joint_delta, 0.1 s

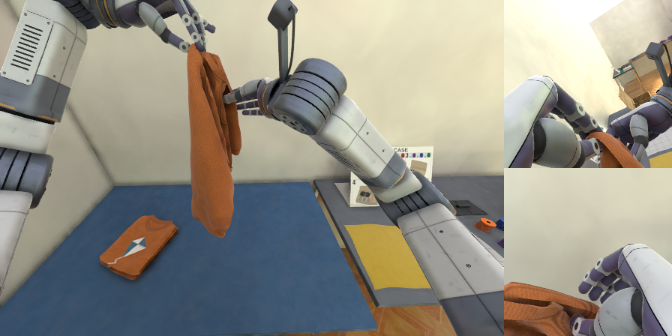R joints 83 19 -48 116 31 -86 131, 560 47 606, 46 85 -26, 88 -47 0, 25, tips 15 26 124, 21 67 126, 4 66 125, -12 67 122, -28 69 109. L joints 99 32 -42 66 131 -80 -26, 539 102 700, -6 -67 -74, -13 74 -66, 0, tips 15 -36 125, 21 -50 126, 7 -48 126, -12 -47 122, -28 -88 110. Torso joints 749. Base. Head 0 34. Camera 138 0 699, 82 0 -57, 0 -100 0

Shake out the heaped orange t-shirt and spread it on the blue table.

R501497498498498499501493t500504500i500495500m500495500r500495500l500495500 Lt504465482i498521490m498510495r500499500l500499499 B500500500 E500501
